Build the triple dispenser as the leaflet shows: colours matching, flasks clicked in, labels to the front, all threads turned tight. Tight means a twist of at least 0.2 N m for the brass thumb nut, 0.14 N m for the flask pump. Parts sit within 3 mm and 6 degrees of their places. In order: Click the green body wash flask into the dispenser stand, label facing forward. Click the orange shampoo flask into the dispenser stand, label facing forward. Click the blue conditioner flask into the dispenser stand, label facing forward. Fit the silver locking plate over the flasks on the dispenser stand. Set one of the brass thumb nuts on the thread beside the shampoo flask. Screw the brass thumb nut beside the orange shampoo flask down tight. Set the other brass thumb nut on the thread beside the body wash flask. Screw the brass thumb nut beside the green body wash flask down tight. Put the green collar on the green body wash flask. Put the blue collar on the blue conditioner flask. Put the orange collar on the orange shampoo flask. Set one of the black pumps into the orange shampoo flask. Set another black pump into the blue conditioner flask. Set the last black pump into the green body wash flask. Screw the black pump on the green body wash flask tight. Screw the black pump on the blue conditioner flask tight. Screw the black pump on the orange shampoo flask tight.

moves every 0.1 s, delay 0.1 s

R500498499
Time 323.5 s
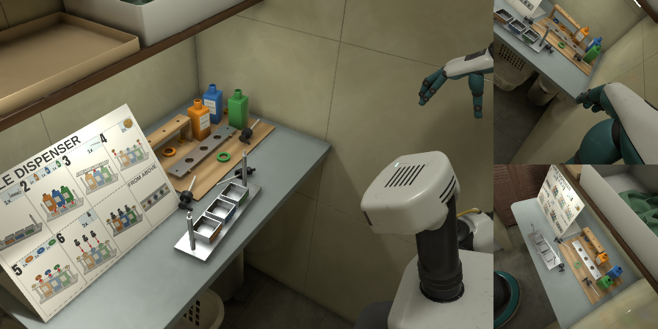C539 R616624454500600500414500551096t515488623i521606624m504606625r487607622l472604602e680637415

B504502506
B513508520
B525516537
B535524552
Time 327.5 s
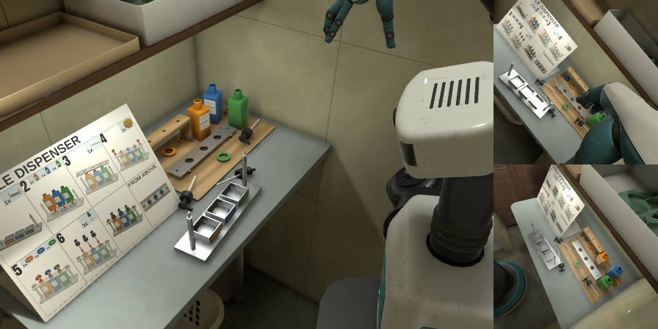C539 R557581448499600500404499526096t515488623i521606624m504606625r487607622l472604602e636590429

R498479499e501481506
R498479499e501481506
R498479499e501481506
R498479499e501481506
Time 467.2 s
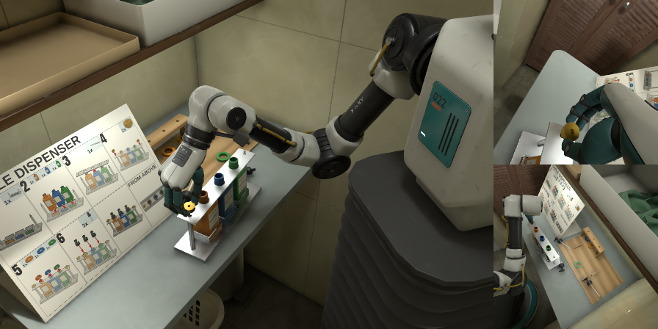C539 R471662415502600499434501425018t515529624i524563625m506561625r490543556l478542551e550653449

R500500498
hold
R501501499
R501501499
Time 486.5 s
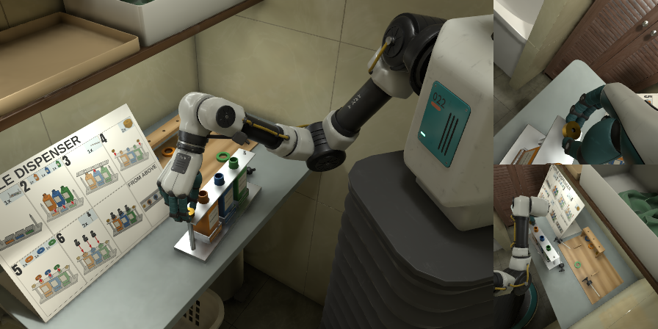C539 R470666415500600500458500409017t516531624i525563625m510563625r490540562l479539556e548651453

Rt505541478r500500497l500500498
R502499499500501500500l500500498
R503499498500506500500m495478489r500501497l500500498
R503499498500512500500
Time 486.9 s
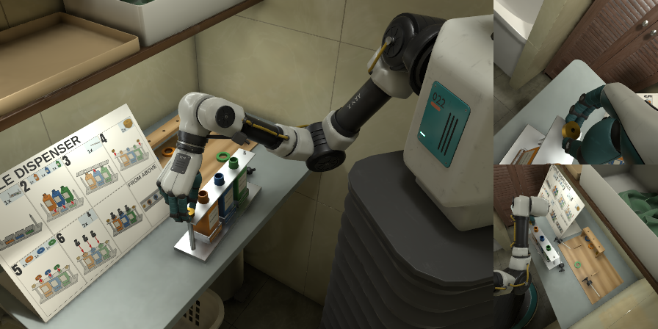C539 R470666415500600500457500410017t516531624i525563625m510563625r490540559l479540554e548651453

R502499498500515500500m499479490l500501498
R501498498500516500500i496478491m505487493r499501499
R501498498500516500500
R502499497500516500500
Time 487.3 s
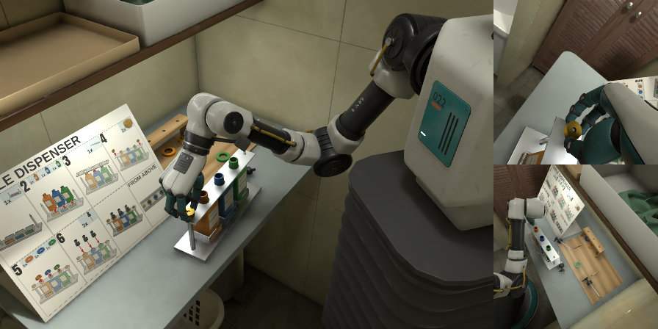C539 R471666415500600500440500420013t514533623i526563625m502559624r490541557l479541551e552654450

R502499497500516500500m501483492r500501499l500501500
R502499497500515500500t509538480
R502499497500515500500
R501499497500516500500
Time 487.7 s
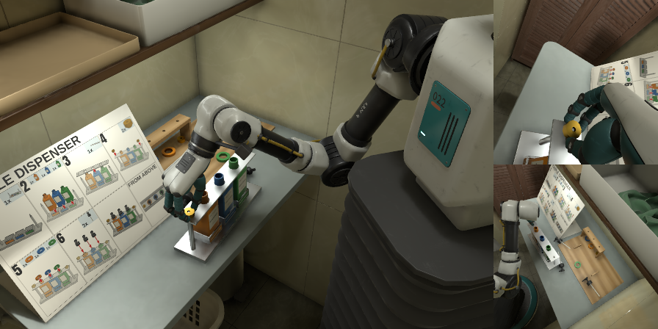C539 R471666415500600500424500435013t512533623i527562625m503560624r490542556l478542551e556656444

R501499497501516500500t510537481m502483491
R501498497501516500500
R501499497500516500500t511536482i493479491
R501499498500515500500
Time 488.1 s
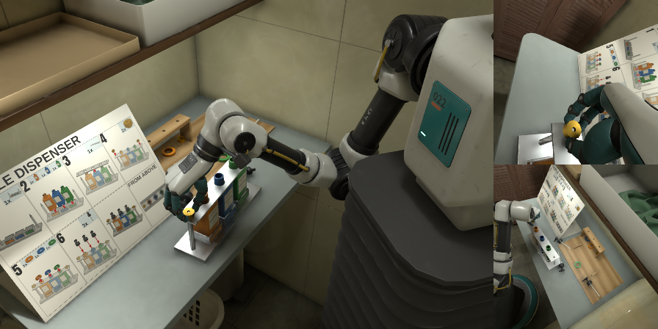C539 R471666415500600500411500454013t512533623i527562625m504561624r490542556l478542551e559658435

R501498498500509500500
hold
R501499498500501499500t511537481i494477490
hold
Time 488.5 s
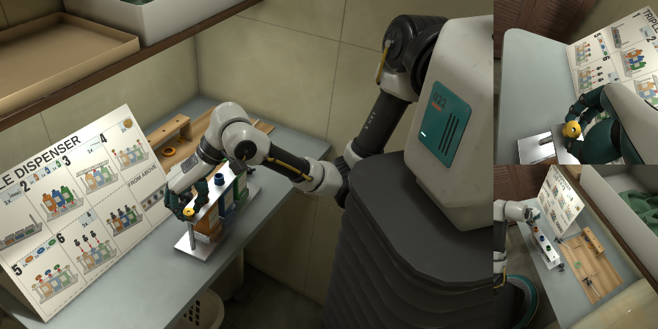C539 R471666415500600500406500466014t513533623i526563625m504560624r490542556l478542551e561659429

hold
Rt508539479i499474489m501484492
R501498498500500500500
hold
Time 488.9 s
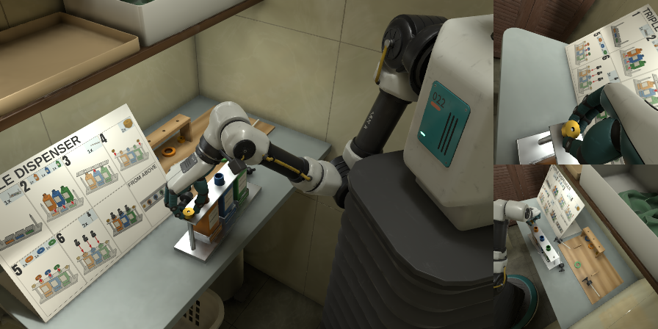C539 R471666415500600500406500467015t516532623i520565625m504559624r490542556l478542551e560658429

hold
Rt506540479i499473489m501486493
Rt505535483i499477491m501488494
Rt502516495i498490497m500495498
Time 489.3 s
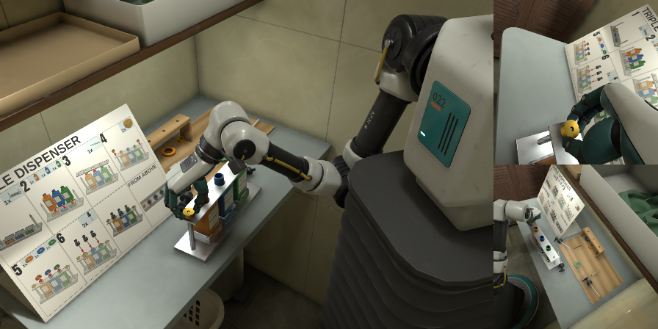C539 R471666416500600500406500467015t516532624i524565625m507559624r490542556l478542551e560658430

R502499495t500499500i498501500m499500500
R502499495t500498500i499503500m499502500
Rt500496500i499505500m499504500
Rt500492500i500508500m500509500r500500503l501498502
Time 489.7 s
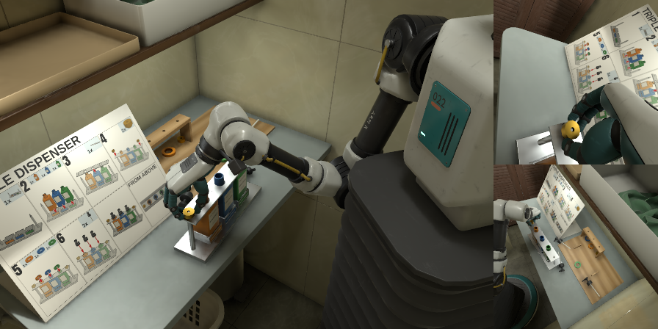C539 R471666415500600500406500467019t516530624i522567626m505561624r490542556l478542551e560658429

Rt500491500i501505500m501510501r500499504l501497503
Rt500492501i502499500m501509501r500497504l500498505
Rm501503501r500499505
Rt499499500i501500500r500499506l500500505
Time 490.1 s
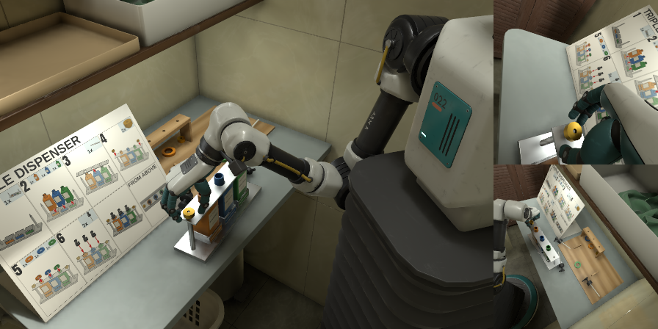C539 R471666414500600500406500467036t516521624i523572625m506572625r490540561l478539555e560658429

Rt500509499i500498499m500496499r500500504l501500503
Rt500516497i500495499m500493498r500501499l501501499
Rt501520495i499492498m500491497r500500497
R501498499500496500500t500494501i500502501m500502501r500500501l500500501
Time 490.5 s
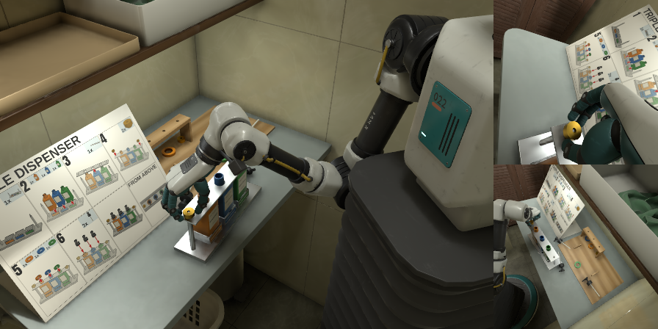C539 R471666415500600500406500467022t515530623i523568625m506567624r490541564l479540557e560658429

R500498498500491500500t500490502m500505502r500500502
R499498498500484500500t500489502i501504501m500506502r500500502
R499498498500478500500t500496501m500502501r500500501
R500498499500473500500m500501500
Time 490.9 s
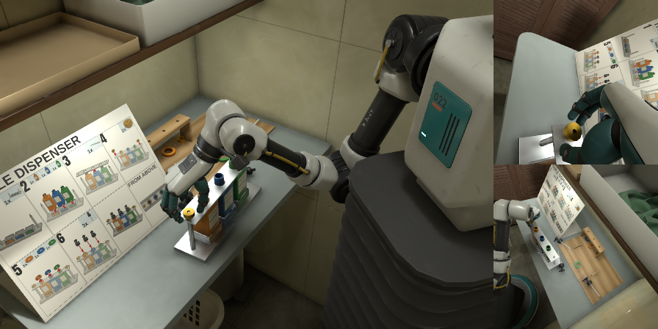C539 R471666414500600500413500451035t515521625i524571626m506571626r490540565l478539559e559658434

R500498499500470500500t500501500i500499500
R500498499500470500500t500502500i500499500m500499500
R500498498500473500500
R500498498500478500500
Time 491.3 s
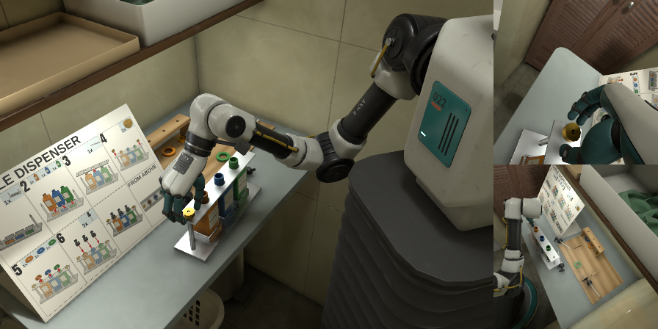C539 R470666415500600501440501420034t515522625i524571626m506571626r490540566l478539559e552654447

R500499499499484500500
R500498499499491500500
R501498499
R501498499500499500500
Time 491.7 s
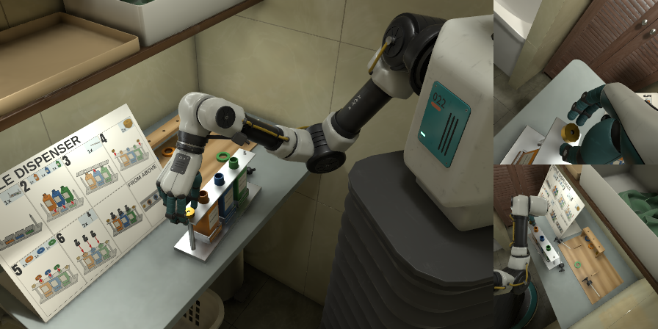C539 R470666414500600500457500410033t515523625i524571626m506570626r490540566l478539559e548652452

R501499499
hold
Rt500505500i500495500m500496500
Rt500506499m500496499
Rt501517496i499492498m500492497r500500499l501500499
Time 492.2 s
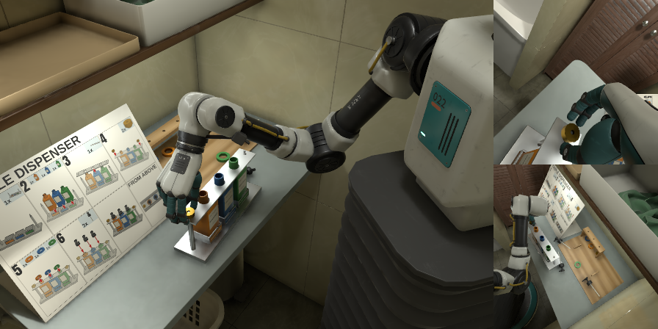C539 R470666414500600500457500410028t515525625i524568626m506568626r490540566l478539559e548651452

Rt503531488i498485495m499485494r500500497l501500497
Rt505543478i497480492m499481491
Rr500500497l501500497
Rt505540479i497479492m500484493r500500497
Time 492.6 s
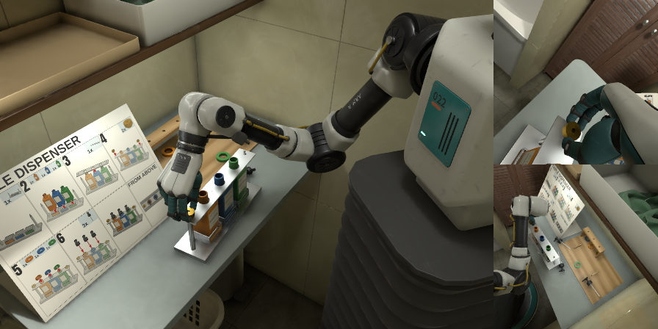C539 R470666415500600500457501410016t516531623i523563625m505562623r490540563l479539556e548651452

Rl500500498
Rt504540479r500500497l500500498
Rl500500498
Rr500501497l500501498
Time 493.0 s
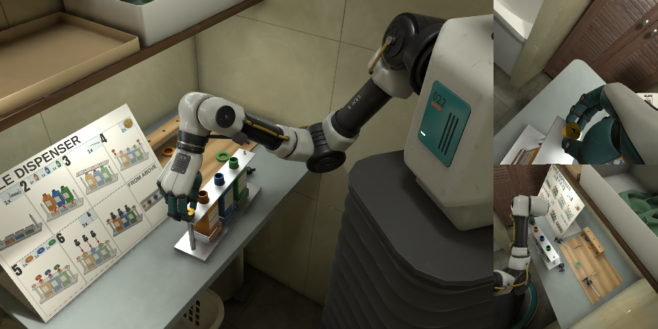C539 R470666415500600501457501410016t516531624i524563625m506561623r490540560l479539554e548651452

hold
R501498498500505500500
R501499498500512500500t504541478r499501499l500501499
R501499498500515500500
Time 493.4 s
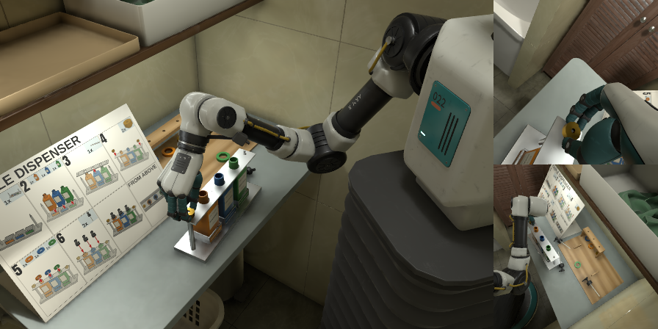C539 R470666415500600501453501412016t515531624i524563625m506562624r490541557l479540552e548652452

R501499499500516500500
R501499499500516500500i496481492m499482491r500501499l500501499
R500499499500516500500t508539480m499482491
R500499499501516500500t509532486i497486495m500485494r500501499
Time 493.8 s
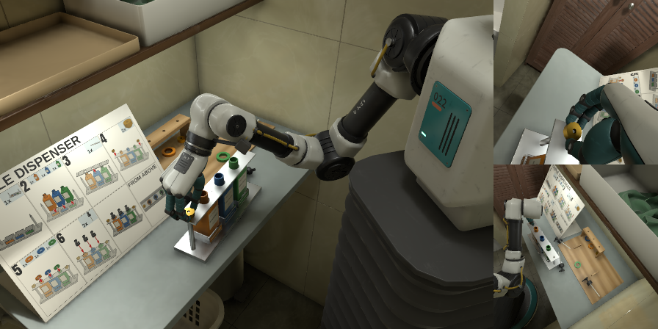C539 R471666415501600500434500425016t510532623i524562624m505563624r490542556l478542551e553654448

R499499499501516500500t511534484i497484494m500484493r500501499
R499499500501512500500t512538481i497482493m500481491
R500499500501508500500t513540479i497481492m499480490
R500499500501506500500
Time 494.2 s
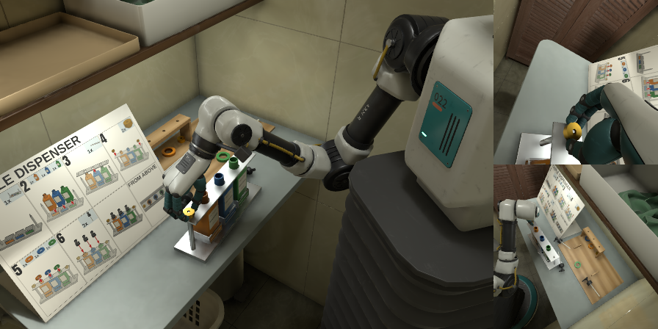C539 R471666415501600500421501439016t510532623i524562625m508564624r490543555l478542550e556656442

R500499499500506500500t514540479
R500499499500506500500
R500498500501506500500
R500499500501506500500
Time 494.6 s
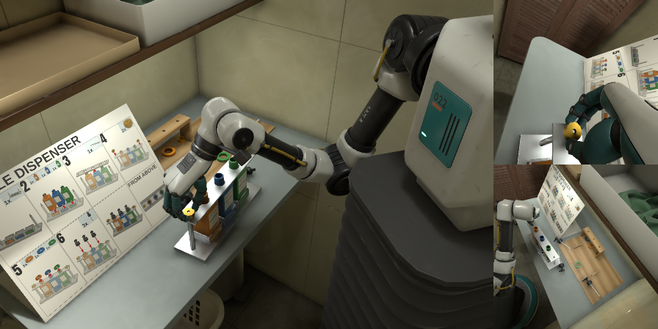C539 R471666415500600500416500445015t510532623i525561624m506563624r490543555l478542550e557657439

R500499499500506500500t515540478
R500498499500506500500
R500498500501505500500
R500499499501506500500
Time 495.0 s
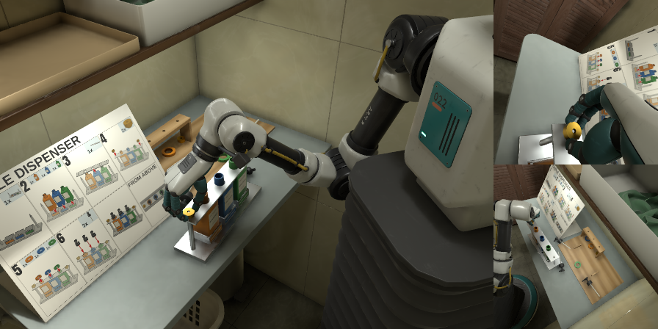C539 R471666415500600500413500451015t511532623i525561624m506563624r490543555l478542550e558658436

R500499499500506500500t516540478i495480491
R500498499500506500500
R500498499500506500500
R500498498500506500500
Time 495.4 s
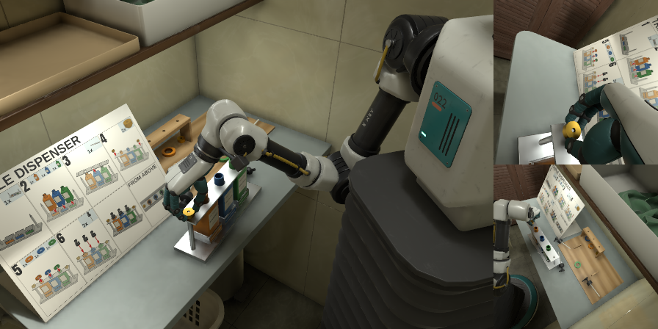C539 R471666415500600500409501458015t512532623i525563625m505562624r490543555l478542550e559658433

R500499499500499500500
Rt516540478i495478490m500481490
hold
hold
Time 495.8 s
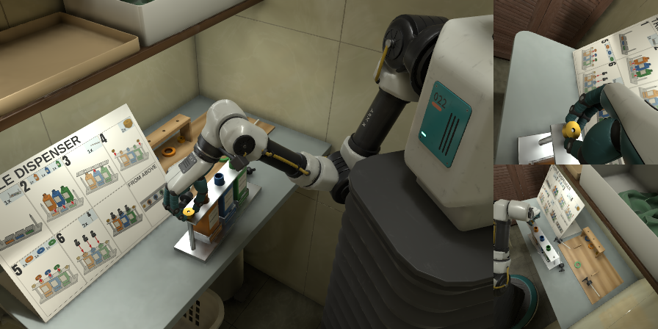C539 R471666415500600500409500458016t514532623i525563625m507562624r490543555l478542550e559658433

hold
R501498498500500500500
hold
Rm497485492
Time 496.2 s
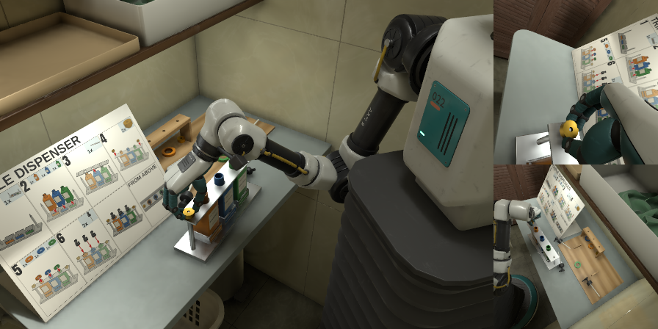C539 R470666416500600500409501458015t516531624i524564625m508560623r490543555l478542550e558658434

hold
Rt509532486i497482493m498489494
R502498496t504512496i499494498m500496498
R503498495t500499500i500501500m501501500
Rt501497500i500503500m501503500
R503499496t501496500i500505500m501504500
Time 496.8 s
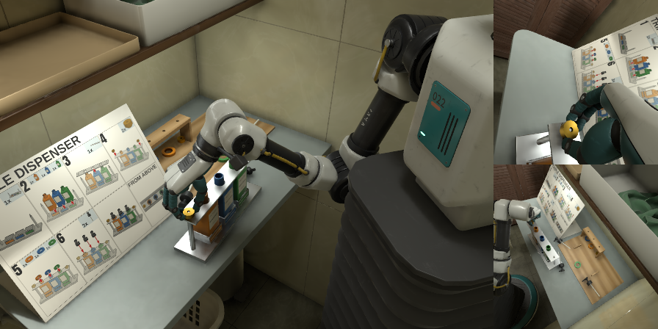C539 R470666416500600501409500458018t516530624i524565625m508561623r490543555l478542550e558658433

Rt501492500i500508500m500509501r500498504l500498504
Rt500492500i500504500m499510501r500499503l500499503
Rt499496500i499500500m498507501r500498506l501498505
Rt499500500m499501501r500499504l501499503
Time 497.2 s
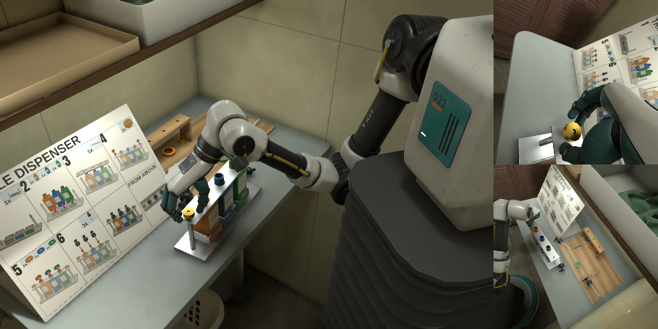C539 R471666414500600500409500458034t516522624i524572625m508570624r490542558l478540553e559658432

hold
Rr500500502l500500502
Rm499499500r500500502
R501498499500499500500t500501500r500500502l500500502
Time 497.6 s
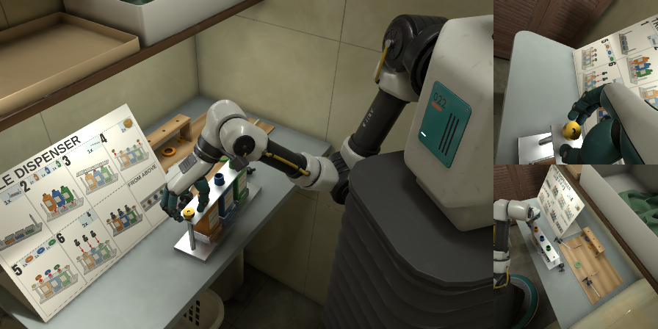C539 R471666415500600500409500458034t515522624i523570625m507571625r490541562l478539556e559658433

R501498498500494500500r500500502
R500498498500487500500r500500502l501500502
R500499499500478500500
R500499499500472500500
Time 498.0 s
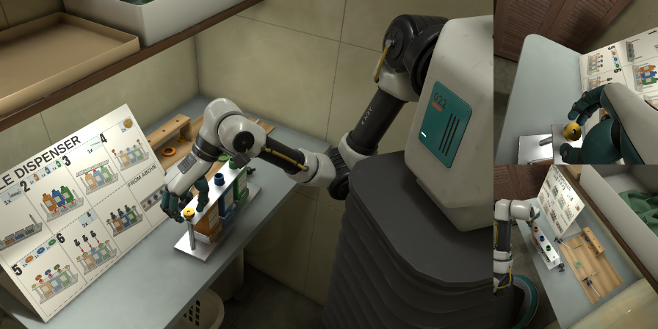C539 R471666414500600500416501446033t516523624i523570625m506571625r490540566l479539559e558658436

R501498498500469500500
R501498498500469500500
R500498498499474500500
R500498498499482500500
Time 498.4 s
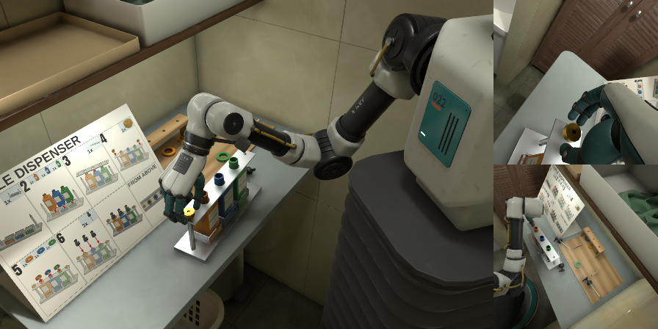C539 R471666414500600501446501416033t516523624i523570625m506571625r490541566l479539560e551654448

R501498498499490500500
hold
R501498499
hold
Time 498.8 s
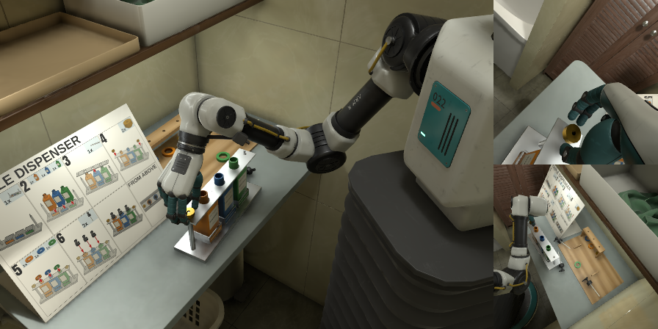C539 R471666414500600500457500410033t516523624i523570625m506571625r490541566l479539560e548652452

hold
R500499499
R499499500501500500500
hold
R500499500
hold
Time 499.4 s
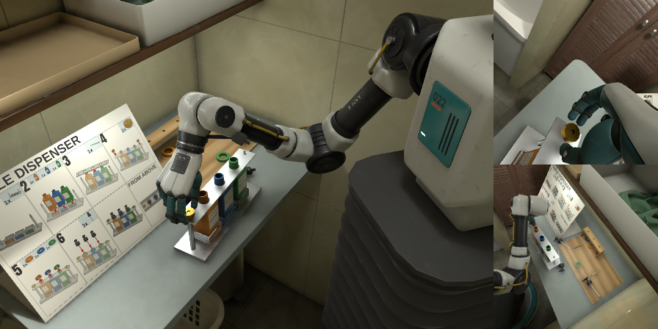C539 R470666414500600501457501410033t516523624i523570625m506571625r490541566l479539560e548651452

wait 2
Rt499510500i500490500m500489500
R500498499
Ri500493500m500496500
Rt501510497i499497499m500499498r500500499l500500499
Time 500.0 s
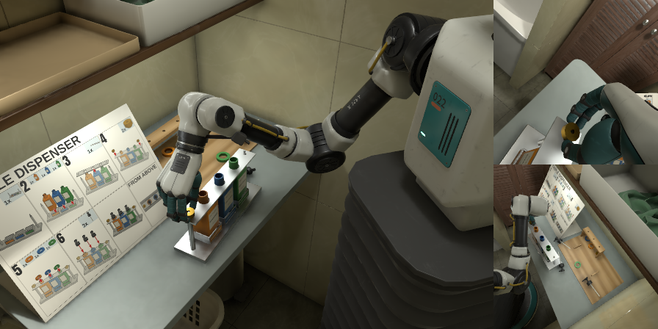C539 R470666415500600501457501410020t515528624i524564625m506563625r490541566l479539560e548651452

Rt503527489i498489495m500491494r500500497l500500497
Rt505540479i497481491m499483490
Rm499484492r500500497l501500497
Rt506540479i497478491m499482492r500500497
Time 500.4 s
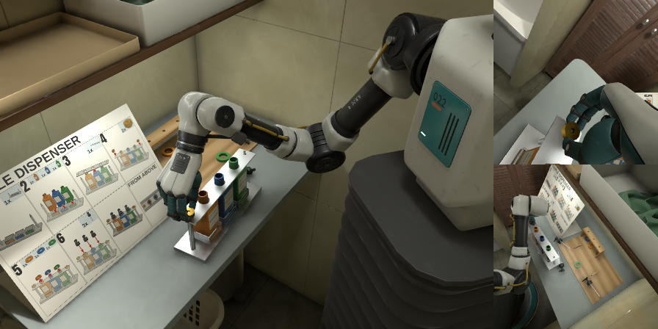C539 R470666415500600501457501410017t515531624i524564625m506562624r490541564l479539558e548651452

Rr500500497l501501498
Ri496477491m501485493r500500497l500500498
hold
R501498497500503500500t505539479m502488494r500501497l500500498
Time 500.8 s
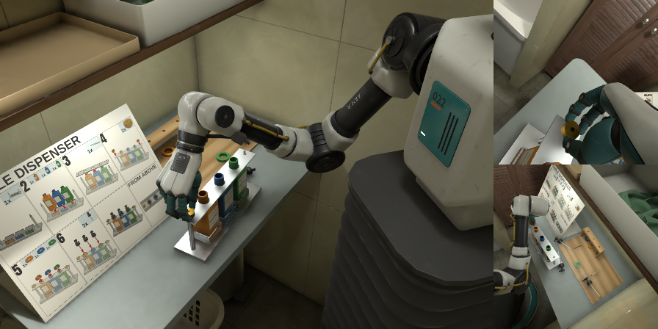C539 R470666415500600501457501410013t516532623i526563625m503557622r490540560l479540554e547651452

R502498497500509500500
R503498497500514500500
R503498497500516500500r499501498l500501499
R502499497500516500500
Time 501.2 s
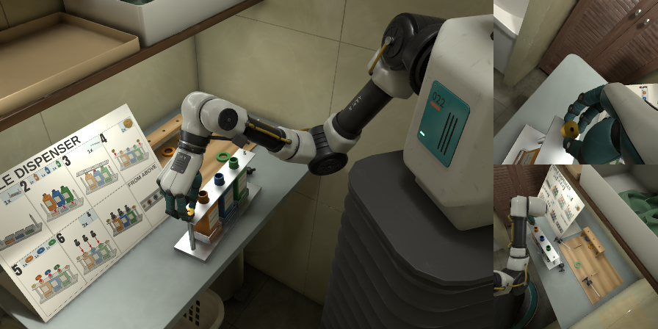C539 R470666415501600501449501414014t515532623i527563625m505558623r490541558l479540553e550653450

R502499497500516500500
R502498498500516500500t510539480i493479491r500501499l500501499
R501498498500516500500
R501499498500516501500
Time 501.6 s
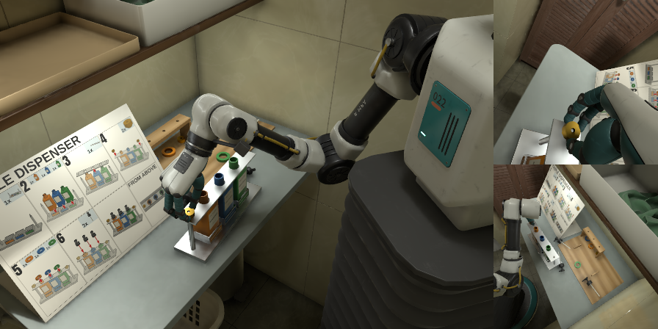C539 R470666415501600501431501428013t510533623i527561624m505560624r490542556l478541552e554655445

R501498498501516501500t514539479i493478490m500483492r500501500
R501498498501516500500
R501499498501516500500
R502499498500514500500t517539479i502477491m500487494
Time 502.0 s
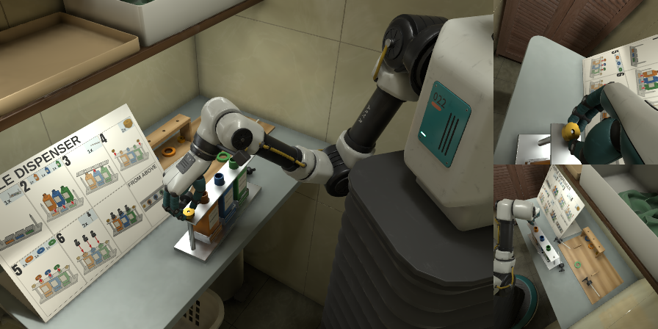C539 R470666415500600501415501447013t508533622i518563625m505558623r490543556l478542551e557657437

R503498496500509500500i504478491m501491496
R503498494500506500500i503476490m501499500
R503498492499505499500t513532483i500476490m500497498
R503499492499505499500t512528486i497478491m500498499
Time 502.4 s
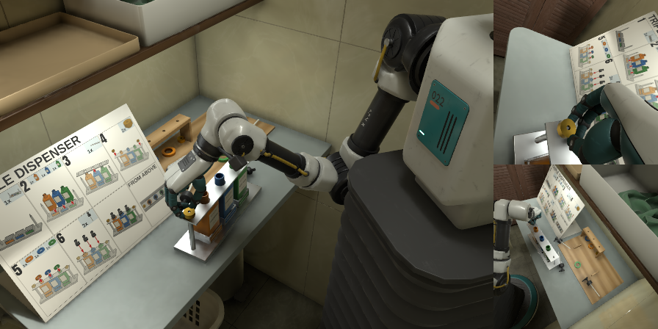C539 R470666417500600502408500461004t511538622i524564625m506548619r490543556l478542551e559658431

R503500494500505499500t506523489i496485495m500492497
R503500497500504500500t502510497i497491498m500494499
Rt502507498i498493498m500495499
Rt501503500i499494499m500497500
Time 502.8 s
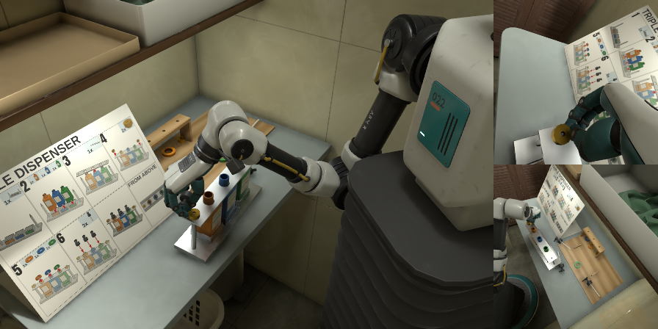C539 R470665415500600501405500467000t516550618i523554623m506551621r490543556l478542551e559658428

Rt501499501i499496499m500498500
Rt500496503i499497500m500500501
R502498499500500500500t500495503
Rt500494503i499499500m500503501
Rt500494502
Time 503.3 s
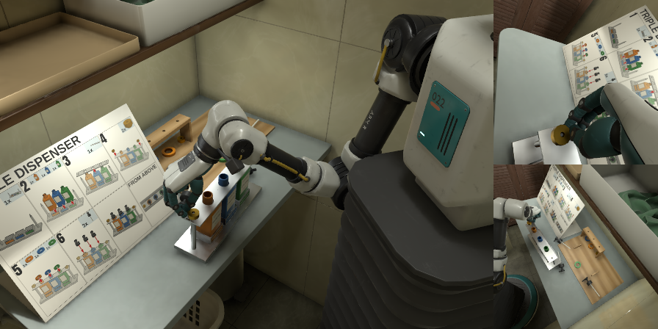C539 R469665415499600501405500468000t515550620i523556625m506552623r490543556l478542551e559658428

hold
hold
R504499497t501493502
R505501496500500499500t500488503i500502499m501505501r500499502l500499501
R506502496t500480505i501508500m501511502r500498507l501499503
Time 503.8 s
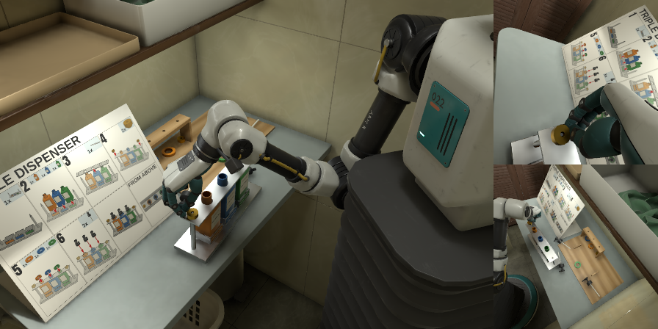C539 R469665416499600501405500468000t515550619i523556625m505554623r490543556l478542551e559658429

R506502496t500474505i501512500m500515502r500499506l501498507
Rt501473506m500511502r500499504l500499505
Rt502470506r500500502
Rt503468506r500500502l500500502
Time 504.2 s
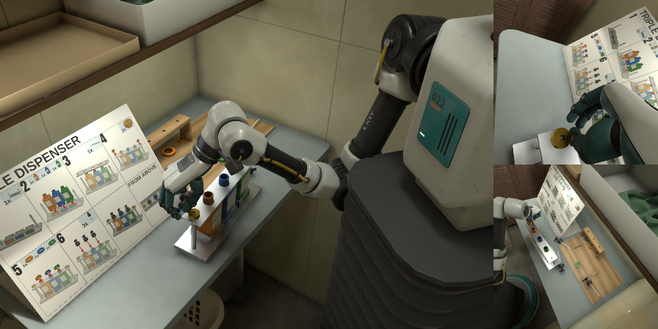C539 R469665414499600501405499468007t514545619i524567625m506567625r490541562l478540557e559658427

Rt503465506r500500502
Rt504467504r500500502
Rt504488500l501500501
Rt499509499r500499501
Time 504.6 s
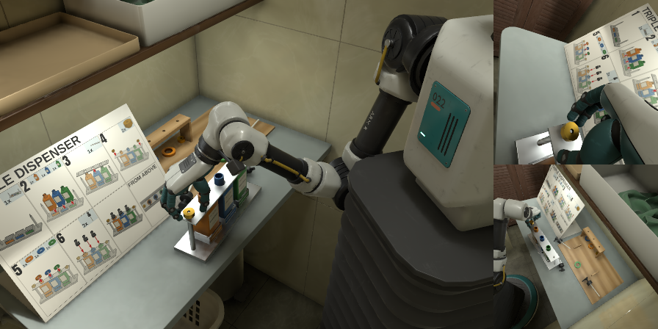C539 R471666415500600501405501468043t516511625i524569625m506569626r490541565l478540559e560658428

Rt498516499
Rt498513500
Rt499507500
Rt500503500
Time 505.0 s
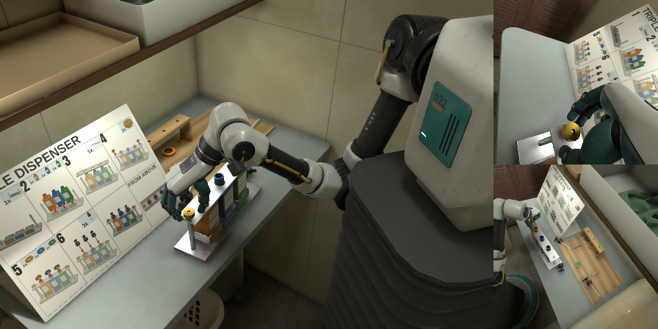C539 R471666415500600501405500468034t515520624i524569625m506569626r490540566l479539559e560658428

hold
hold
hold
R500498499500499500500
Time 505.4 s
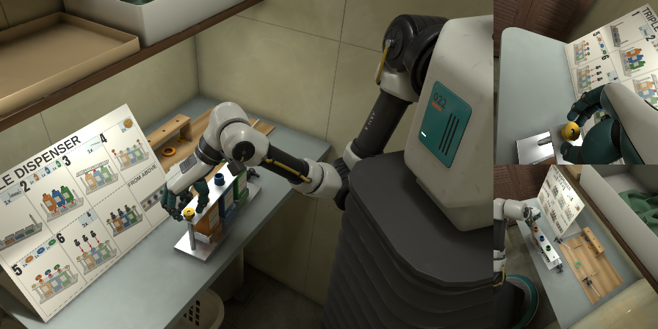C539 R471666415500600501405500468029t515525624i524569625m506569626r490540566l479540559e560658428

R499497500500494500500
R498496501500488500500
R499497501500482500500
R500499500500477500500
